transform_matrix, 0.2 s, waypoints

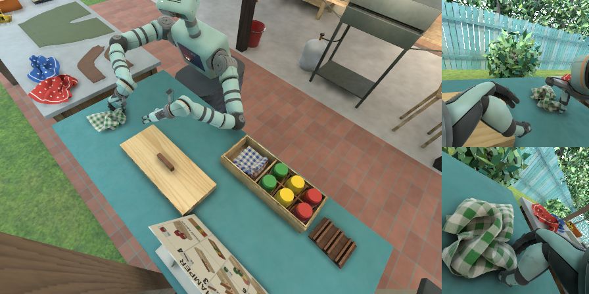R 643 -60 794, 0 0 -100, 57 -82 0, 46, tips 13 10 104, 18 69 105, 3 69 106. L 590 169 891, 1 -79 -62, -100 -1 0, 40, tips 13 -13 105, 18 -65 105, 4 -65 105. Base. Camera 883 836 1646, -44 -33 -83, -68 73 7
right matrix: 0.821 0.571 -0.005 0.643 0.571 -0.821 0.001 -0.060 -0.003 -0.003 -1.000 0.794; gripper: 0.046; thumb: 0.013 0.010 0.104; index: 0.018 0.069 0.105; middle: 0.003 0.069 0.106
left matrix: 0.004 -1.000 0.007 0.590 -0.618 -0.009 -0.786 0.169 0.786 -0.001 -0.618 0.891; gripper: 0.040; thumb: 0.013 -0.013 0.105; index: 0.018 -0.065 0.105; middle: 0.004 -0.065 0.105
base: 0.000 0.000 0.000

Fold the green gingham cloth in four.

right matrix: 0.821 0.571 -0.004 0.643 0.571 -0.821 0.001 -0.060 -0.003 -0.003 -1.000 0.793; thumb: 0.012 0.009 0.104; index: 0.018 0.068 0.105; middle: 0.003 0.068 0.105
left thumb: 0.013 -0.014 0.105
